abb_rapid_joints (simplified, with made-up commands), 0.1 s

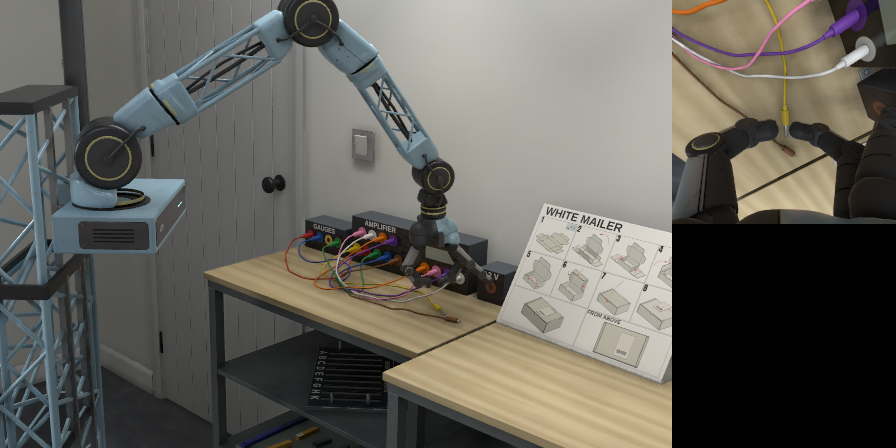R joints -14 52 3 93 1 31 3, 770 212 62, 6 7 -100, 98 18 7, 13, tips 0 -19 158, 30 123 158, 0 17 160, -30 124 158. Torso joints 657. Base. Camera 548 -1797 757, -1 97 -26, 100 1 1
MoveAbsJ [-13.8,52.0,2.6,92.9,1.5,30.9,3.3], v10, fine, tool0;
g_MoveTo 12.5;
Set_thumb [0.0,-19.1,157.8];
Set_index [30.3,123.4,158.2];
Set_middle [0.0,16.7,160.1];
Set_ring [-30.3,124.1,157.6];
Set_torso [656.9];
Set_base [0.0,0.0,0.0];

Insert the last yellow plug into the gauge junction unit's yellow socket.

MoveAbsJ [-12.8,54.5,3.7,93.5,5.0,25.3,6.2], v200, fine, tool0;
g_MoveTo 12.1;
Set_thumb [0.0,-19.2,157.7];
Set_index [30.3,125.7,155.9];
Set_middle [0.0,16.6,160.1];
Set_ring [-30.3,124.9,156.8];
